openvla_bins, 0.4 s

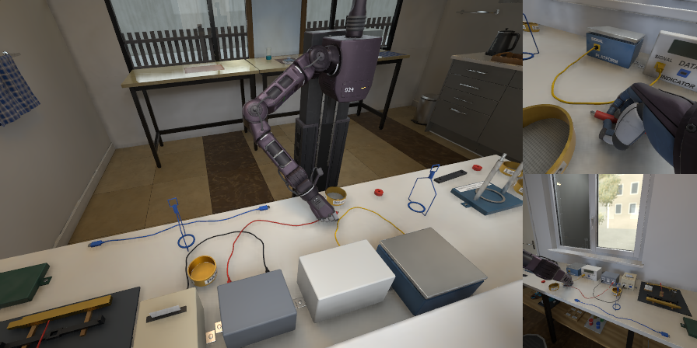R 255 152 835, 52 56 64, 37 53 -76, 2, tips 14 27 90, 16 45 92, 5 37 53, -9 34 48, -18 34 43. Base. Camera 616, -4 -81 -58

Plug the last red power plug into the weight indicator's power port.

127 126 126 128 129 128 0 128 128 128 128 128 128 128 128 128 128 128 128 128 128 128 128 128 128
